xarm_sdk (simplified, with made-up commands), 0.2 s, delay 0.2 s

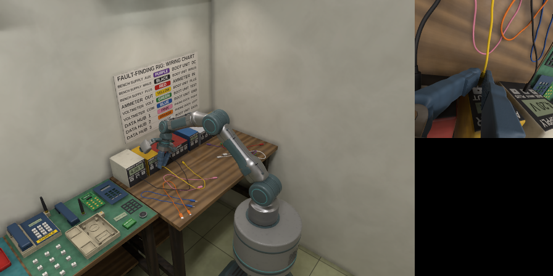R 682 105 53, 1 34 -94, 1 94 34, 9. Base. Camera -455 1008 1087, 56 -66 -51, -77 -64 -1
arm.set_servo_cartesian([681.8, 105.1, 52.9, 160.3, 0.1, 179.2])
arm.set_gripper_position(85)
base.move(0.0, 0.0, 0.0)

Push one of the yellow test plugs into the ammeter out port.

arm.set_servo_cartesian([684.1, 104.9, 54.5, 160.4, 0.4, 179.0])
arm.set_gripper_position(47)
base.move(-0.2, 0.0, 0.0)
